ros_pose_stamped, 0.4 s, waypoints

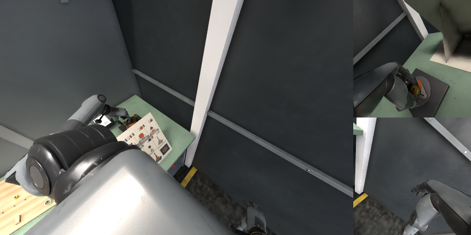R 292 -198 834, 1 1 -100, 100 0 1, 96, tips 17 -13 122, 29 106 123, 6 107 125, -18 107 121. L 244 619 902, 0 0 -100, -92 38 0, 17, tips 17 -23 124, 26 -70 125, 6 -44 75, -13 -40 66. Base. Head 40 52. Camera 108 49 1544, 48 40 -78, 64 -77 0
right_pose: {position: {x: 0.2924, y: -0.1983, z: 0.8341}, orientation: {x: 0.707, y: 0.707, z: 0.005, w: 0.000}}
right_gripper: {position: 0.0960}
right_thumb: {thumb_x: 0.0168, thumb_y: -0.0128, thumb_z: 0.1219}
right_index: {index_x: 0.0291, index_y: 0.1060, index_z: 0.1235}
right_middle: {middle_x: 0.0056, middle_y: 0.1070, middle_z: 0.1246}
right_ring: {ring_x: -0.0180, ring_y: 0.1068, ring_z: 0.1211}
left_pose: {position: {x: 0.2443, y: 0.6191, z: 0.9017}, orientation: {x: -0.556, y: 0.831, z: 0.002, w: 0.001}}
left_gripper: {position: 0.0173}
left_thumb: {thumb_x: 0.0168, thumb_y: -0.0229, thumb_z: 0.1235}
left_index: {index_x: 0.0256, index_y: -0.0697, index_z: 0.1253}
left_middle: {middle_x: 0.0056, middle_y: -0.0437, middle_z: 0.0748}
left_ring: {ring_x: -0.0131, ring_y: -0.0400, ring_z: 0.0664}
base: {forward: 0.0000, left: 0.0000, turn_left: 0.000}
head: {pan: 0.698, tilt: 0.900}

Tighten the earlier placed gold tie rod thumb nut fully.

right_thumb: {thumb_x: 0.0168, thumb_y: -0.0127, thumb_z: 0.1219}
right_index: {index_x: 0.0291, index_y: 0.1059, index_z: 0.1235}
left_pose: {position: {x: 0.2443, y: 0.6193, z: 0.9006}, orientation: {x: -0.555, y: 0.832, z: 0.002, w: 0.000}}
left_gripper: {position: 0.0098}
left_thumb: {thumb_x: 0.0168, thumb_y: -0.0280, thumb_z: 0.1236}
left_index: {index_x: 0.0246, index_y: -0.0637, index_z: 0.1252}
left_middle: {middle_x: 0.0056, middle_y: -0.0436, middle_z: 0.0745}
left_ring: {ring_x: -0.0133, ring_y: -0.0408, ring_z: 0.0664}
